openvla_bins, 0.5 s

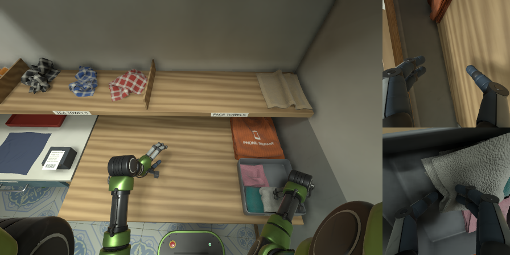R 460 351 892, -20 55 81, -98 -18 -12, 33, tips 0 -25 145, 12 25 146, -12 26 146. L -142 126 815, 50 -29 82, -28 83 47, 79, tips 0 49 146, 12 -48 147, -12 -47 147. Base. Head 0 54. Camera 968, 0 -58 -81

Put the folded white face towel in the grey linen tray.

132 128 128 126 137 122 62 128 129 128 128 127 128 128 127 129 128 128 128 128 128 128 161 128 128 128 128 128 128 128 128 128 128 128 128 128 128
